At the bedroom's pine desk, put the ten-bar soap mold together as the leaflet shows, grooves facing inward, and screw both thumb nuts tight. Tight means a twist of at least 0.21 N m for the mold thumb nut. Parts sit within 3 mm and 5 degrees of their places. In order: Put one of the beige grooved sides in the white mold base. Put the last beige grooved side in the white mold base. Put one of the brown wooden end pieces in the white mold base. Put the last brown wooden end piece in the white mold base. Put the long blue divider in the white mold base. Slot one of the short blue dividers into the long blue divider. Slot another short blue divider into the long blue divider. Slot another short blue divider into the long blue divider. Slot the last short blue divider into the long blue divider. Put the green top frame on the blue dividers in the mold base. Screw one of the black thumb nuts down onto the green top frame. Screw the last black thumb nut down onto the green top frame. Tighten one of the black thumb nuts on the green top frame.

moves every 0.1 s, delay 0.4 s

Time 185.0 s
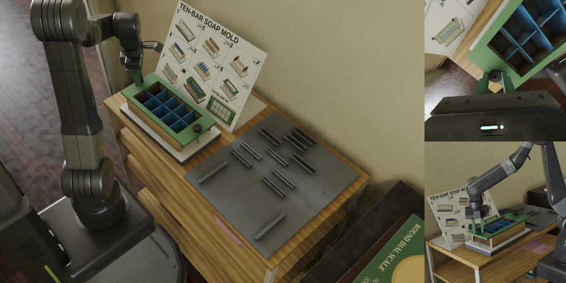C552 R433749516500600500484500401028e414635444

R501501497500552500500
R501501497500552500500
R501501497500552500500
R501501497500552500500
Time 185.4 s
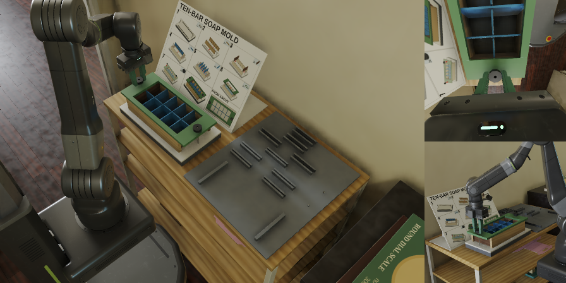C552 R433749516500600500418500442028e414635444

R501501497500552500500
R500501497500553500500
R500501497500553500500
R500501497500552500500
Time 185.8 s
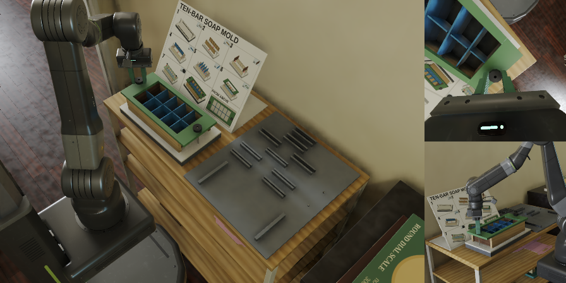C552 R433749516500600500401500517028e414635444

R500501497500552500500
R500500497500552500500
R500500497500552500500
R500500497500552500500
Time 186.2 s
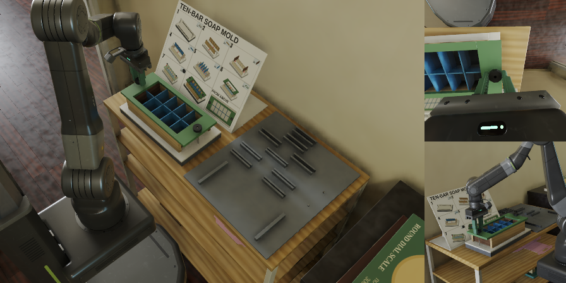C552 R433749516500600500442500582028e414635444

R500500498500552500500
R500500498500552500500
R500500498500552500500
R500500498500552501500
